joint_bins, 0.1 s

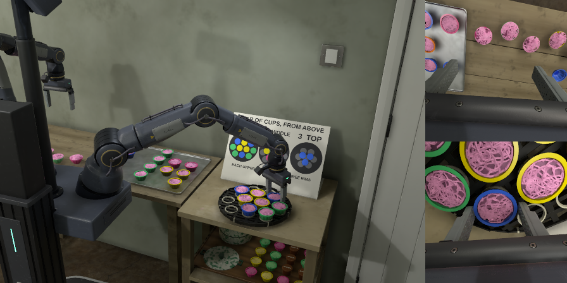R joints 56 52 -11 49 2 58 -27, 357 -734 796, 7 -4 -100, 58 81 0, 65. L joints -4 11 -1 102 -21 70 12, 410 251 1031, 0 0 -100, 0 100 0, 110. Torso joints 495. Base. Camera -1058 -902 1644, 87 27 -41, 30 -95 2

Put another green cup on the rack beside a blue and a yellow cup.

127 124 128 130 128 131 128 169 128 128 128 128 128 128 128 255 128 128 128 128
